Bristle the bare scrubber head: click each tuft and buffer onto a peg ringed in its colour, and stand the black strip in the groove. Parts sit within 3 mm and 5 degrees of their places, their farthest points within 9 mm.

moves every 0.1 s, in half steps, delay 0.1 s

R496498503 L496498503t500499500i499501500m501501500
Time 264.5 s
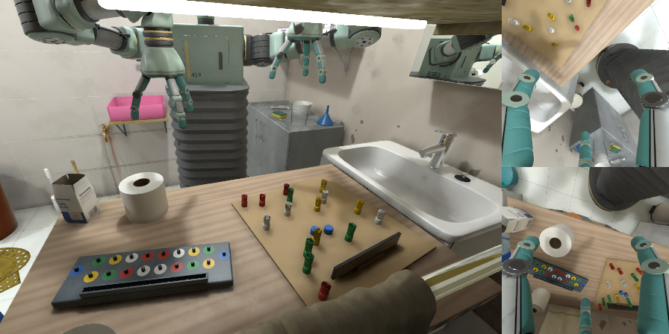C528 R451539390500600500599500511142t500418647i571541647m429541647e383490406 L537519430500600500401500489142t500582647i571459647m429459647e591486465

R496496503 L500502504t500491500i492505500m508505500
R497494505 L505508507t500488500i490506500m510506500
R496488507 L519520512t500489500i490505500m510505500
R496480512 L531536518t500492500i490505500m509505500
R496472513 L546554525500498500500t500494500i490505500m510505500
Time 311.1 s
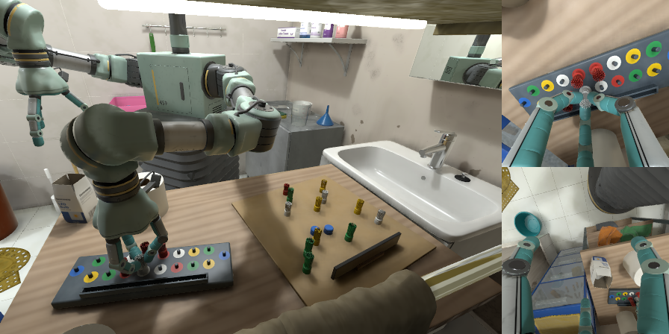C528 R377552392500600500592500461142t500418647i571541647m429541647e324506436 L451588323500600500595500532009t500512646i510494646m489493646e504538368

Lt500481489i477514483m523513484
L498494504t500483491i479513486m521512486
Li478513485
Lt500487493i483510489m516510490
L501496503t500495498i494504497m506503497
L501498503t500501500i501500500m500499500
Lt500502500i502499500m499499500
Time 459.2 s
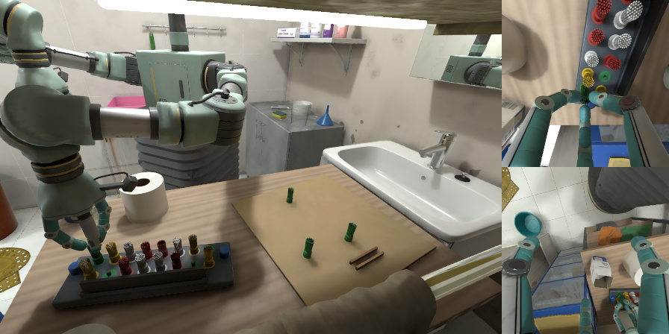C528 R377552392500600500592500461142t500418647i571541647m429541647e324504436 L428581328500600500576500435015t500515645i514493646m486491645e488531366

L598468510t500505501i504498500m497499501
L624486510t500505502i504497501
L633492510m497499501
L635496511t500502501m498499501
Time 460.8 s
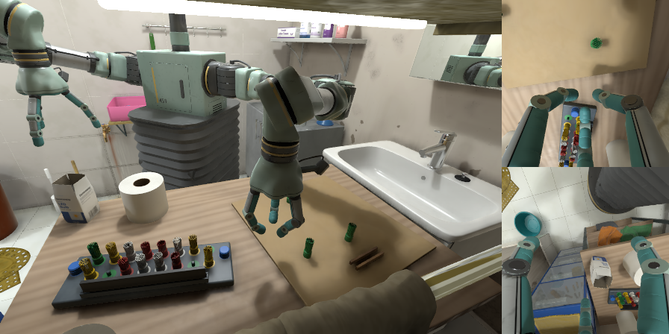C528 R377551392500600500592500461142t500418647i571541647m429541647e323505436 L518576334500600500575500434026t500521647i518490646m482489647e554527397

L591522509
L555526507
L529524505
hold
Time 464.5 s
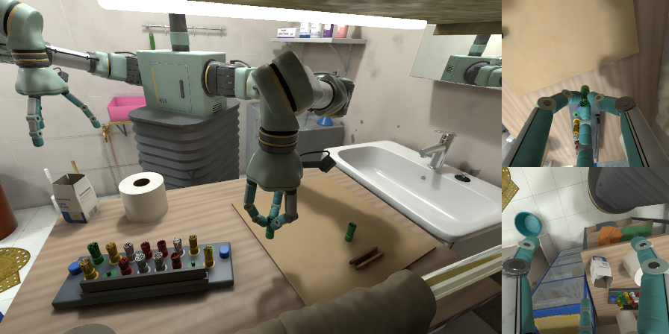C528 R377552392500600500592500461142t500418647i571541647m429541647e323505436 L506571331500600500557500418009t500512646i512493646m489494646e544525387

L372498484499526502500
L374496485499526502500
L375496483499526502500
L375496483500526500500
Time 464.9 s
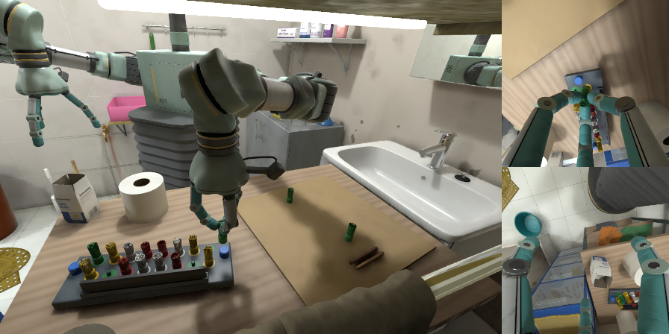C528 R377552392500600500592500461142t500418647i571541647m429541647e324505436 L483571328500600500542500409009t500512646i512493646m489494646e529525377

L373496482500526500500
L374496485498526499500
L374498485497526501500
L374498485497526501500
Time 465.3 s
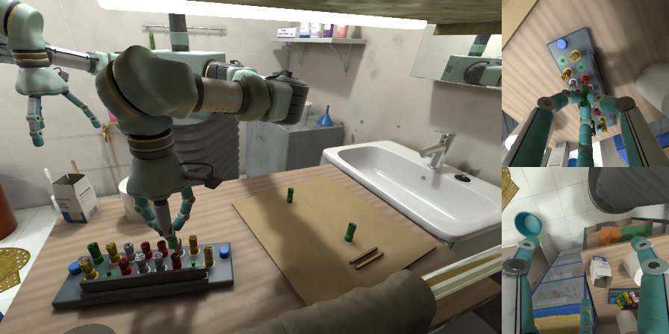C528 R377552392500600500592500461142t500418647i571541647m429541647e324505436 L460571324501600500527500404009t500512646i512493646m489494646e510523370

L383500485499522502500
L399502488500518500500
L424504492500512500500
L451506496
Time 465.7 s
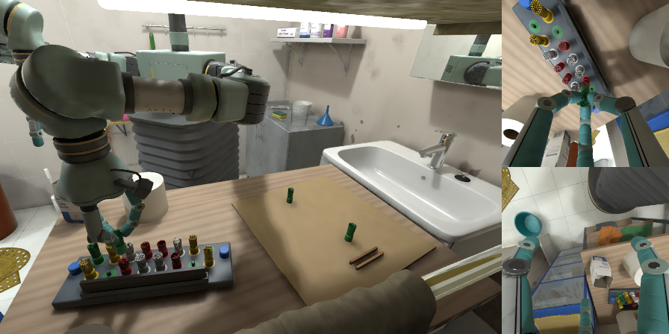C528 R377552392500600500592500461142t500418647i571541647m429541647e324504436 L440572321500600500514500401009t500512646i512493646m489494646e492522366

L474506498
hold
hold
hold
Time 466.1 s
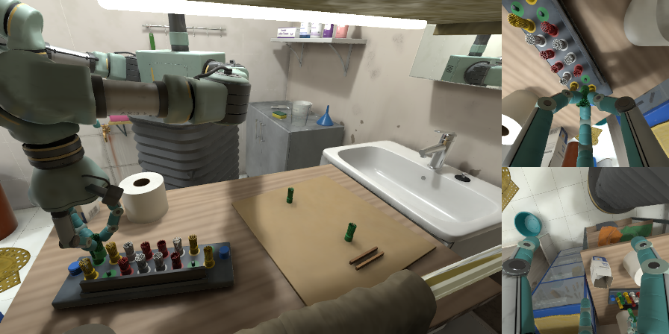C528 R377551392500600500592500461142t500418647i571541647m429541647e324504436 L435573320500600500512500401009t500512646i512493646m489494646e488523366

hold
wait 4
L501508503
L502518501
L502530501
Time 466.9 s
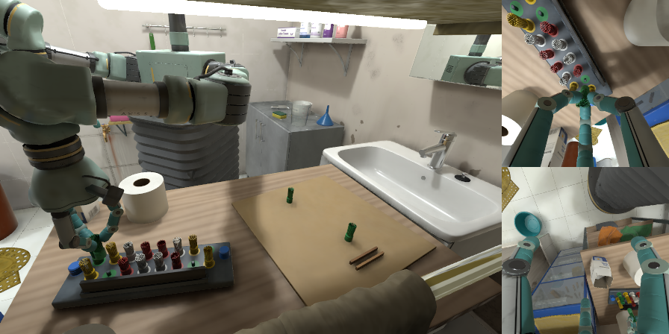C528 R377551392500600500592500461142t500418647i571541647m429541647e324505436 L435574320500600500512500401009t500512646i512493646m489494646e488524366

L501534503
L501534503
L501532503
L501524503
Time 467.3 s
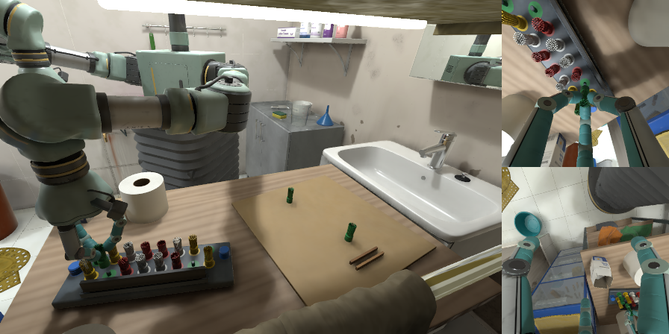C528 R377552392500600500592500461142t500418647i571541647m429541647e324505436 L435581320500600500512500401009t500512646i512493646m489494646e489528366

L500518504
L500514504
L501516503
L501518503
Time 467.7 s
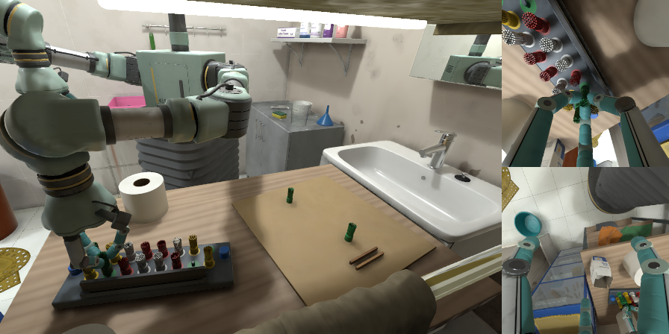C528 R377552392500600500592500461142t500418647i571541647m429541647e324505436 L435585320500600500512500401009t500512646i512493646m489494646e489530366

L501518503
hold
hold
Lt500478487i472517477m528516477
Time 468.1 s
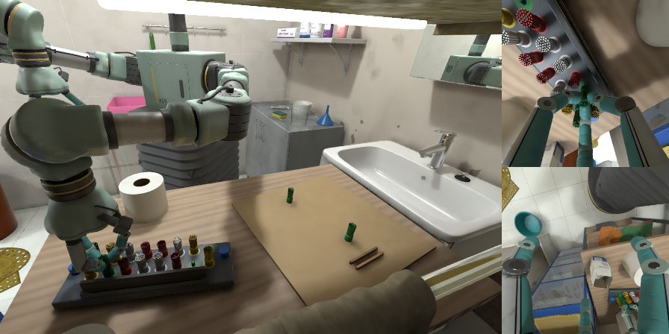C528 R377551393500600500592500461142t500418647i571541647m429541647e324505436 L435586320500600500512500401009t500512645i512493646m489494646e489531366

hold
L501510503
L501508503t500478486i472517478
L501500503
L501494503
